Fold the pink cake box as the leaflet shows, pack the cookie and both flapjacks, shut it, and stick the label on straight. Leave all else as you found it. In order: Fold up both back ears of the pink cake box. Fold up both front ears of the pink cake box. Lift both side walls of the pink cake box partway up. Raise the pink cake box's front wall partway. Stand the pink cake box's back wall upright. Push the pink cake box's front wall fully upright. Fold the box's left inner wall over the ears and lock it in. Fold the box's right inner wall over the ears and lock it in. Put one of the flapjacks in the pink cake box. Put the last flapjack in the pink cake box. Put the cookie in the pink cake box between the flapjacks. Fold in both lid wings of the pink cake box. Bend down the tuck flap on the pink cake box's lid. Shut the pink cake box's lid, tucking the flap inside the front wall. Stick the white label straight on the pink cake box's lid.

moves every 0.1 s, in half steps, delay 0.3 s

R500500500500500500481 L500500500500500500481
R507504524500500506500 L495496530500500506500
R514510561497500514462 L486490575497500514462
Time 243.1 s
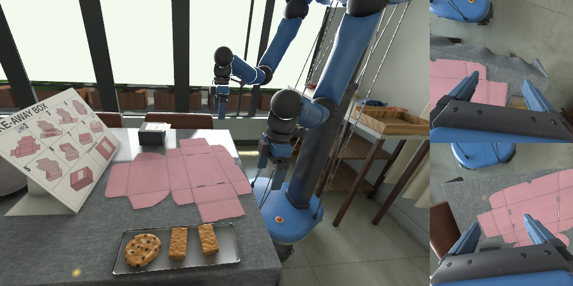C529 R512576456500600500519500402094e565540511 L550593372500600500518500402094e605554426

R523516587494500520500 L480484603495500521500
R525516595495500521468 L480482611495500521460
R525516592497500523500 L481484610495500521468
R522518589497500523477 L478488607497500523463
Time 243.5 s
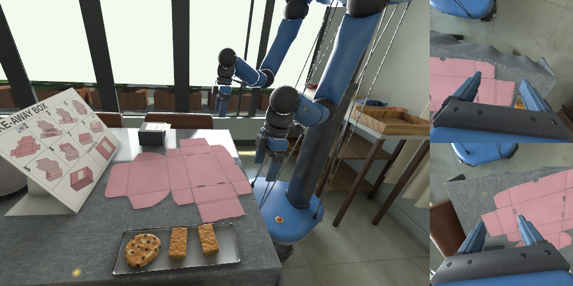C529 R514578467491600498519499402056e573548521 L547592385491600498519500402070e612556435

R523518587497500520500 L476488604500500523500
R523518587497500520476 L477488606498500521473
R521518588498500521500 L478486607497500523500
R522518590498500521500 L480484609497500523500
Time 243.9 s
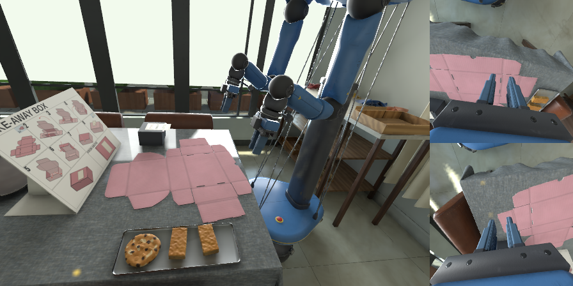C529 R520582487475597495519499402019e590556539 L543588409475597495519499402018e626557445

R519512565497500517500 L486488580500500517500
R508504528 L492496535
hold
hold
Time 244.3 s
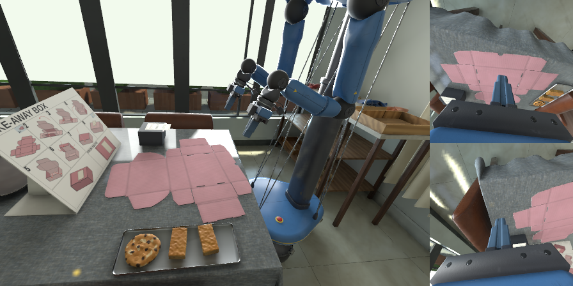C529 R524585505461592492519500402000e609557554 L539585431461592492519499402000e637556445

L497502497500502500500
hold
hold
R501500501
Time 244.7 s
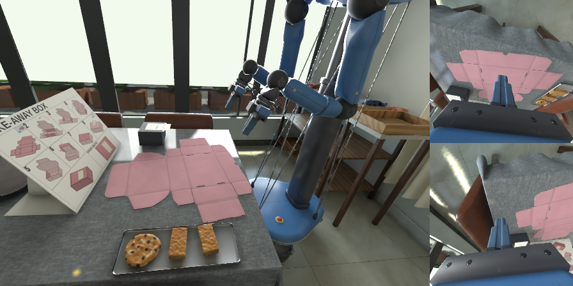C529 R524585505460591492519500402000e609557554 L538586431460592493519500402000e637556445

hold
R500500500
hold
hold
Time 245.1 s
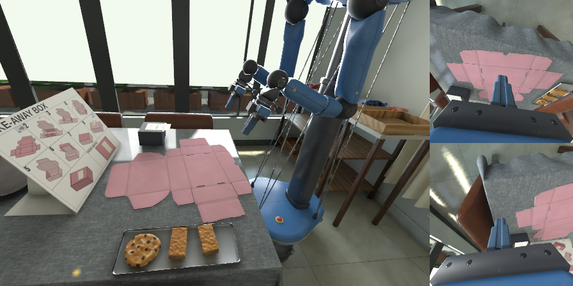C529 R524585506460591492519500402000e609557555 L538585431460591493518500402000e637556445

L501496501
R500488500e500488500 L501486501e500488500
R500470500e500472500 L500472500e500470500
R500458500e499460499 L500460500e500460500
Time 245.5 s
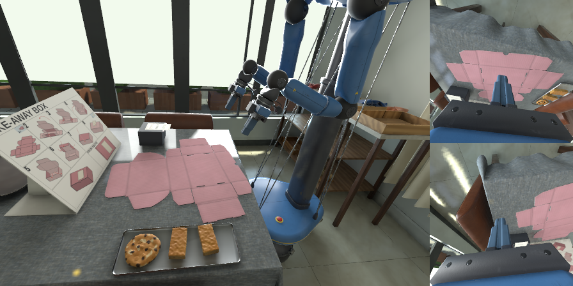C529 R524585506460591492519500402000e610557555 L538585431460591493518500402000e637556445

R500456500e499458499 L500454500e500458500
R500458500e500458500 L500456500e500458500
R500468500e501462501 L500468500e503462500
R500486500e501480501 L500486500e503480500
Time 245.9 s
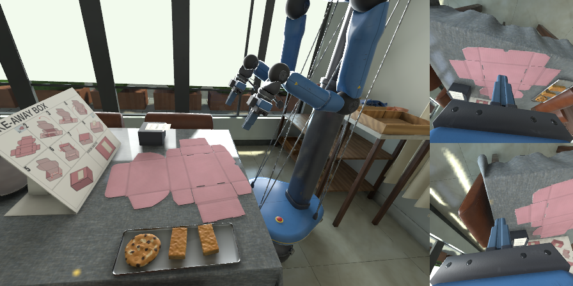C529 R524578506460591492519500402000e609551554 L538578431460591493518500402000e637550445

hold
hold
hold
hold
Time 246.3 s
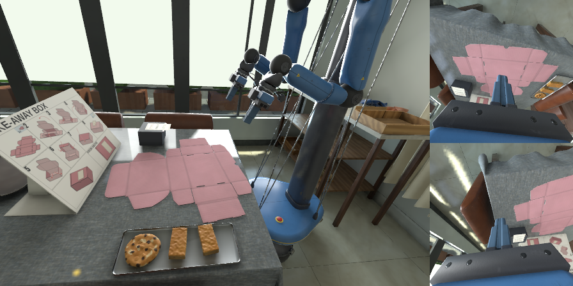C529 R524573506460591492519500402000e610544555 L538573431460592493518500402000e637543445

hold
B504504502
B511513505
B519522508
B525530511
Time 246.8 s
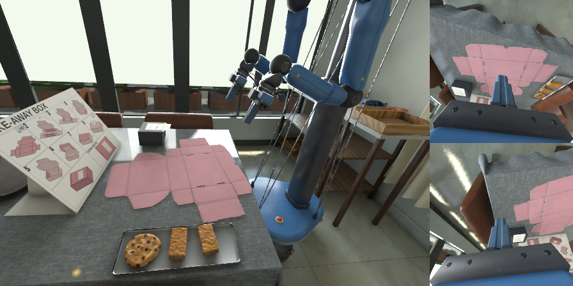C529 R524573505460591492519500402000e609544554 L538573431460591492519500402000e637543444

B531537514
B535542515
B536544516
B535543516
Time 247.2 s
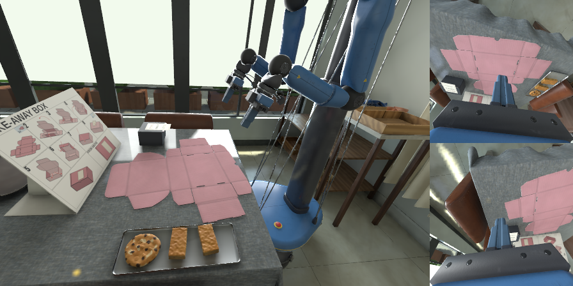C529 R516573487460591491522500403000e599544539 L532573413460591491522500402000e631543430

B534541515
R503498503 B530536514
B525530511
R502498503 L502498503 B518522508
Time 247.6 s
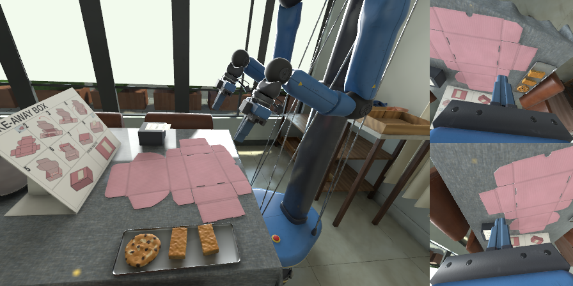C529 R505573459461591489527500404000e586544515 L525573386461592490526500404000e622543408

B511512505
hold
hold
hold
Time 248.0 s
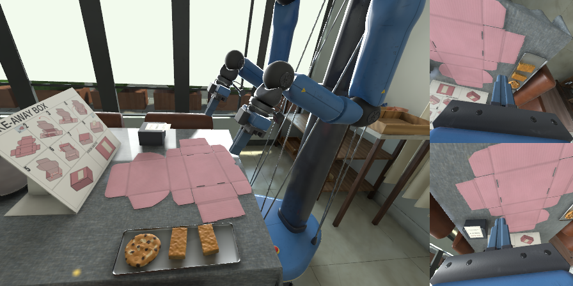C529 R499573443461592489530501404000e579544502 L521573371462592489529501404000e618543397

hold
hold
hold
hold
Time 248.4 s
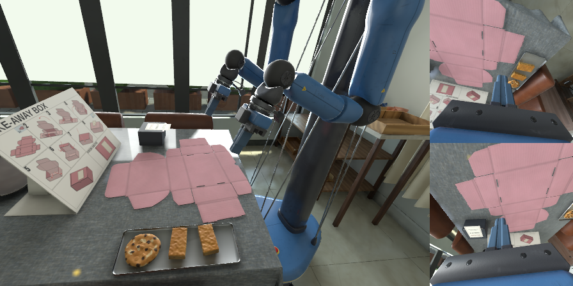C529 R500573446461591488530500404000e579544503 L522573373461591488529500404000e618543397

hold
hold
R465524514501500492500 L472524494501500492500
R429550522505500484500 L443550481505500484500
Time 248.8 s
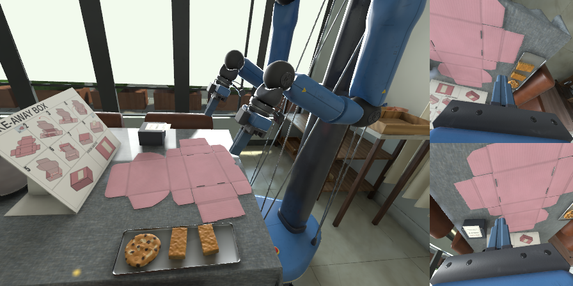C529 R499573444461591488530500405000e579544502 L522573372461592488529500404000e618543397

R413562524507500480500 L429560477507500480500
R413562524507500479500 L427562478507500479500
R417560526505500481500 L431560480505500481500
R421556528507500482500 L435554482505500481500
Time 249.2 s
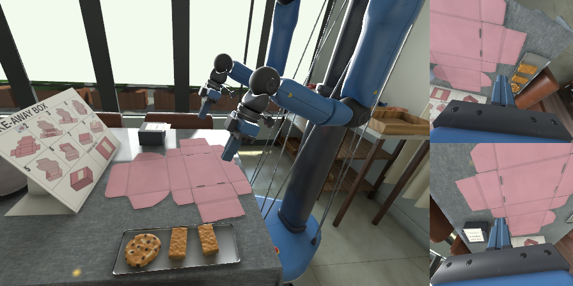C529 R488582449471595491530500405000e570545495 L512582369471595491529500404000e604545393

R422554530507500482500 L438552482505500481500
R422554527507500482500 L438552482505500484500
R439542519505500486500 L451542485503500488500
R461526512504500492500 L469528489503500490500
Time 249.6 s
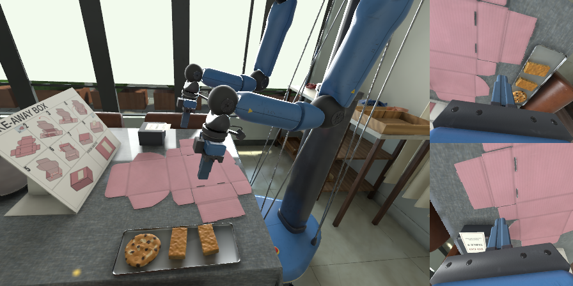C529 R469595455486599495530500405000e551542488 L497595365486599496529500404000e582542387

R482512506502500496500 L486512495
hold
L504498502
hold
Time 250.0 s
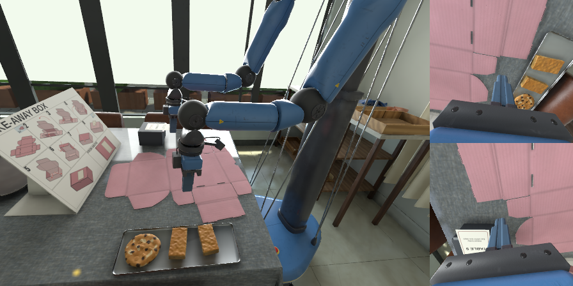C529 R459602458494600498530500405000e539538485 L488602362494600498529500404000e570538384

hold
hold
R498502497 L499500498
R498502497 L499500498
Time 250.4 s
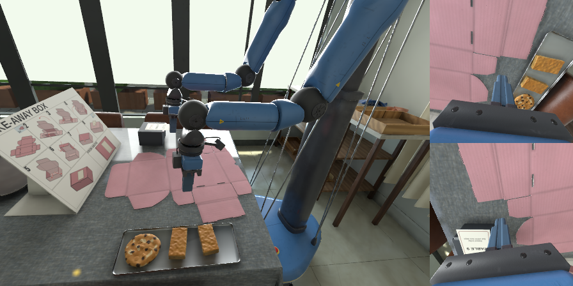C529 R460602458493600498530500405000e539538485 L489602362493600498529500404000e570538384

hold
hold
R500530497502500496500 L500532500504498495500
R499562496504500489500 L500564500504498489500
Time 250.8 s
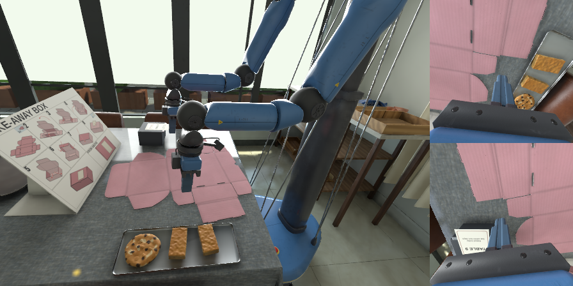C529 R459602457494600498530500405000e538538485 L489602362493600498529500404000e570538384

R499574496503500490500 L499576498503498490500
R498570497502500496500 L497570500501500494500
R500554500 L501554502
R503532500 L502532506
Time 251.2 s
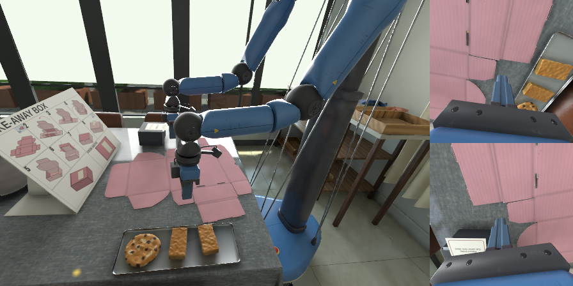C529 R459613457499600500530500405000e533535483 L489613362499600500530500405000e564535382

R504514499 L496514521501500502500
R504500495 L490500536500500500500
R504484492511500501500 L490484530489500496500
R501464492522502506500 L492464516480500493500
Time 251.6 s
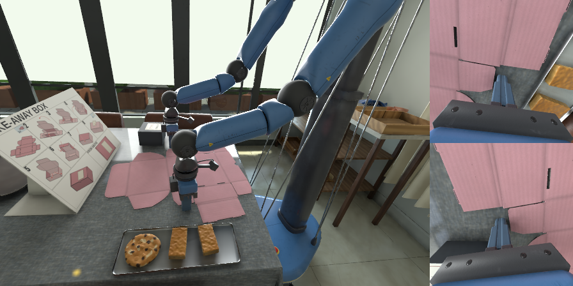C529 R459621456499600500530500405000e529533481 L488621364500600500530500405000e560533382

R505454481525500509500 L492454519475500494500
R508456478523500507500 L494458522478500494500
R505484491507500502500 L500484510494500499500
R498516507488500497500 L504516492512500503500
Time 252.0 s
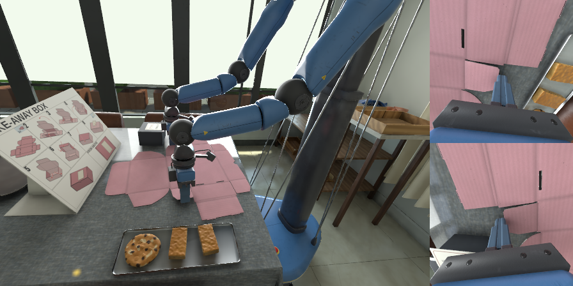C529 R459615456495599515529516406000e532534478 L487615368505599485530484406000e560533387

R493530518480500493500 L505530481522500506500
R492528519477500493500 L503528480523500507500
R498524507473500491500 L502524493526500508500
R505516491469500489500 L497516510531500511500
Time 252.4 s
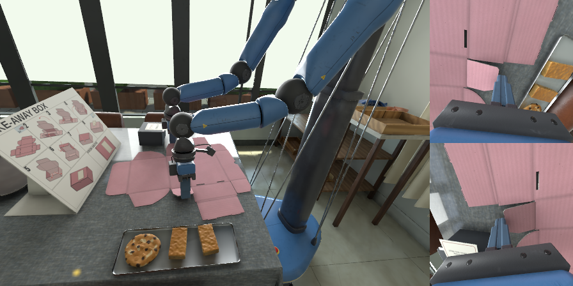C529 R459616457496599512529513405000e532534479 L487616367504599488530488405000e560533386

R507498482467500490500 L496498518533500513500
R507480480467500490500 L497482520533500510500
R509474475467500490500 L494474525533500510500
R511476469464500490500 L490474533533500510500
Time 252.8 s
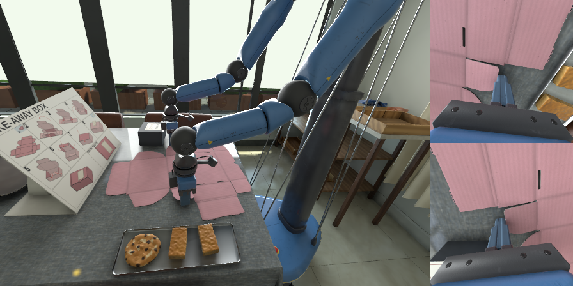C529 R459619456503599490529490405000e529533483 L487619367496599511530511405000e561534381

R515478461466500488500 L487476543533500510500
R518482451473500491500 L485482552530500510500
R516482445 L483484553514500505500
R520484437504500502500 L481484560496500498500
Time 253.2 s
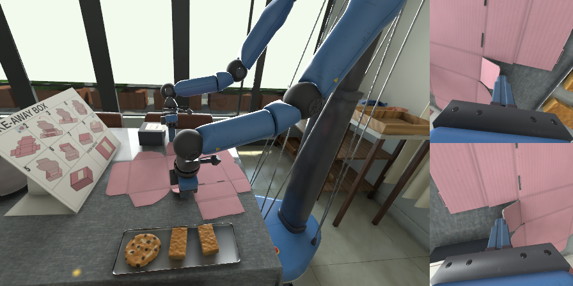C529 R461613450511593466527464411000e529533487 L486613373489593534528536411000e563534379

R523498434519500505500 L481498567482500493500
R523516434526500508500 L481516567474500492500
R517536447527500509500 L483536553471500492500
R511546461525500509500 L487546535474500492500
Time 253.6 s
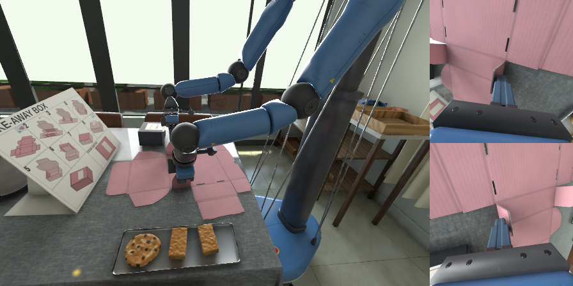C529 R465611437510594467527466410000e532534482 L481611386490594534528535411000e562534384

R505538481516500505500 L492536519484500495500
R501514494507500502500
R496468511498500504500 L503470490500498503500
R497430525495500506500 L513430477501498507500
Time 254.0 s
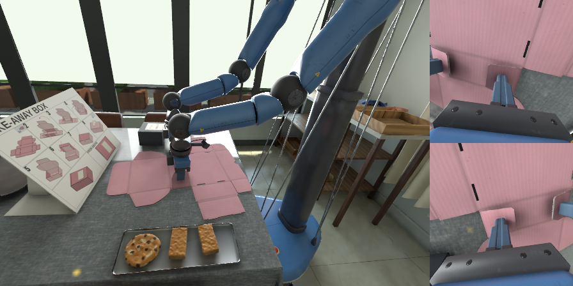C529 R468619428505599484529484406000e530531473 L478619395495599516529517406000e555531390

R510416543499502508500 L532416470496500508500
R526424556502502509500 L551424468492500506500
R539452566505500509500 L568452467491498505500
R548478572507500509500 L581478468490498503500
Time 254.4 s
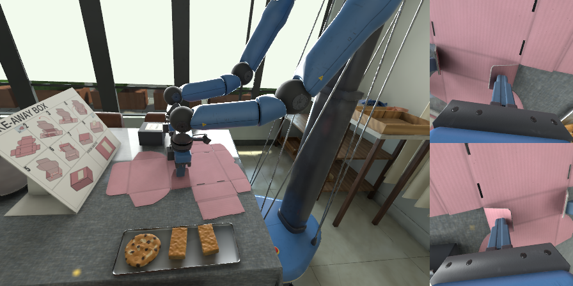C529 R468607433500599484529484406000e538537479 L481607391491599514530516406000e565536390

R557492574509500508500 L589494472488500501500
R564498577509500505500 L597498475489500499500
R570502575510500503500 L600500479490500497500
R572504571508500501500 L601504483492500496500
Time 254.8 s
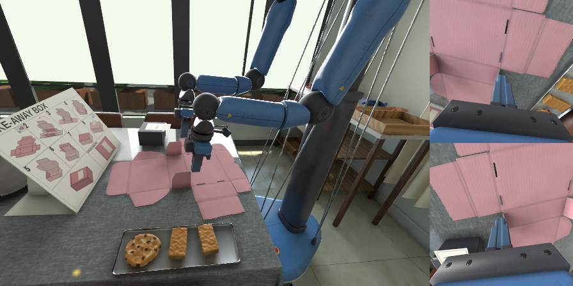C529 R478600449493599488530491405000e555543489 L498601384488599506530510405000e585543391

R573512568510500500500 L599514487494500495500
R573524562510500497500 L595524489494500492500
R569536553508500494500 L586536494497500490500
R560542542505500491500 L574542501501500489500
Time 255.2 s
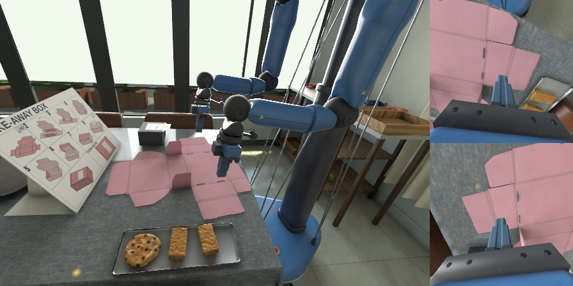C529 R494601464491599495530497405000e573545497 L520602380490600500530503405000e605545393

R545540526504500489500 L554542504501500489500
R528534514504500492500 L531534504501500492500
R512520506 L512518503
R504506502500500497500 L503506500500500497500
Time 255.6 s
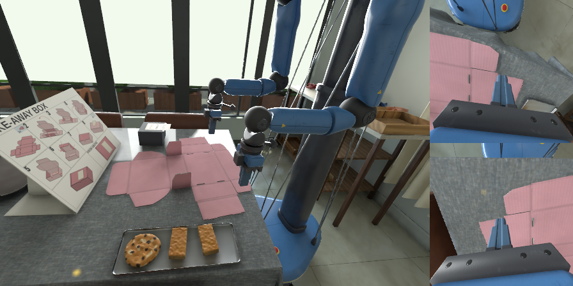C529 R507610474497600499530500405000e584544500 L537610380498600500530500405000e616544396

R500500500
L500500500
hold
hold
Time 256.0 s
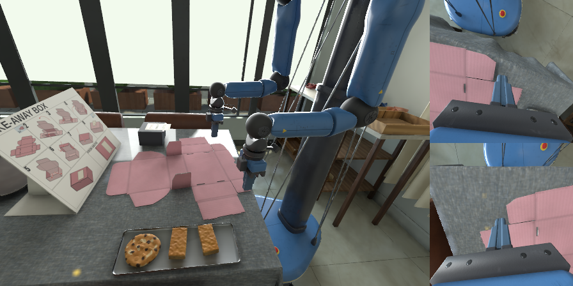C529 R509613474500600500530500405000e584544500 L538613380500600500530500405000e616544396

R501498502 L501498502
hold
L503498500
hold
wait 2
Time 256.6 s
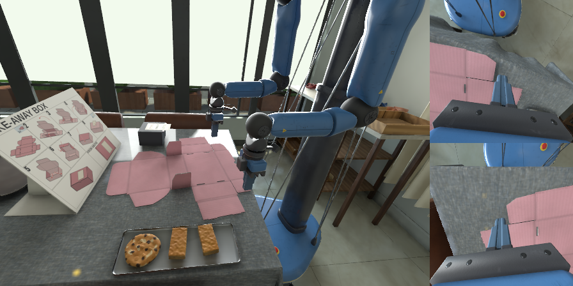C529 R509612475500600500530500405000e584544500 L538613380500600500530500405000e616544396

R502524499 L501526502
R503548498 L501548504
R502544499 L501544504
R500528497 L500528503
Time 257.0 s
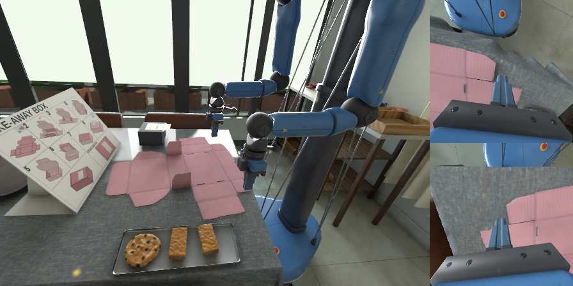C529 R509615475500600500530500405000e584544500 L539615380500600500530500405000e616544396

R503512490 L497512510
R507500482501500502500 L495500516
R505480484511500504500 L495482516490500497500
R503462488520500507500 L494462512480500493500
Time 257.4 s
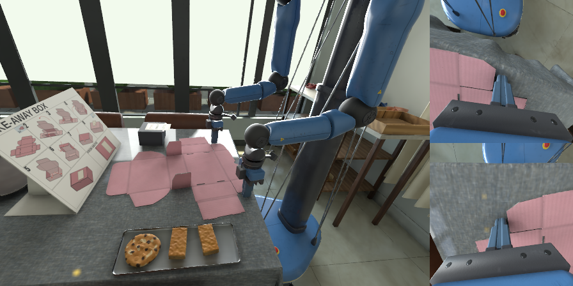C529 R509621474500600500530500405000e582544500 L539621382500600500530500405000e615544395

R504454482526500508500 L492454519475500491500
R505460481523500507500 L492460522477500493500
R501486492504500502500 L496486508494500499500
R496516508486500495500 L501516492514500505500
